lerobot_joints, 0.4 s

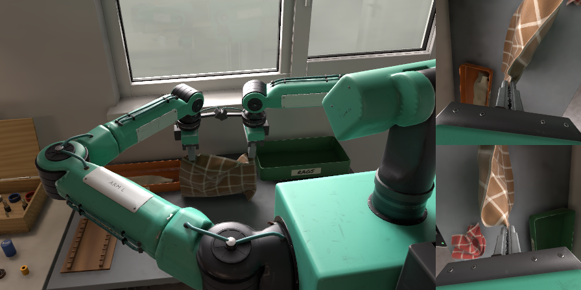R joints 102 4 -97 81 94 -84 -10, 611 97 213, 17 1 -99, 98 -5 17, 2. L joints 101 51 -95 101 89 -86 -43, 627 282 218, 18 0 -98, -98 6 -18, 3. Torso joints 577. Base. Camera -316 307 829, 85 -10 -52, -14 -99 -4
{"right_j1.pos": 102.3, "right_j2.pos": 4.2, "right_j3.pos": -96.6, "right_j4.pos": 81.1, "right_j5.pos": 93.5, "right_j6.pos": -83.7, "right_j7.pos": -10.2, "right_grip.pos": 2, "left_j1.pos": 101.5, "left_j2.pos": 51.3, "left_j3.pos": -95.1, "left_j4.pos": 101.4, "left_j5.pos": 89.4, "left_j6.pos": -85.6, "left_j7.pos": -43.2, "left_grip.pos": 3, "t1.pos": 576.6, "forward.pos": 0.0, "left.pos": 0.0, "turn_left.pos": 0.0}

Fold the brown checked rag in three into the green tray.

{"right_j1.pos": 106.0, "right_j2.pos": 4.8, "right_j3.pos": -93.1, "right_j4.pos": 82.1, "right_j5.pos": 96.5, "right_j6.pos": -87.9, "right_j7.pos": -10.2, "right_grip.pos": 0, "left_j1.pos": 106.8, "left_j2.pos": 51.9, "left_j3.pos": -94.0, "left_j4.pos": 102.4, "left_j5.pos": 94.0, "left_j6.pos": -90.4, "left_j7.pos": -42.5, "left_grip.pos": 5, "t1.pos": 576.0, "forward.pos": 0.0, "left.pos": -0.2, "turn_left.pos": 0.0}
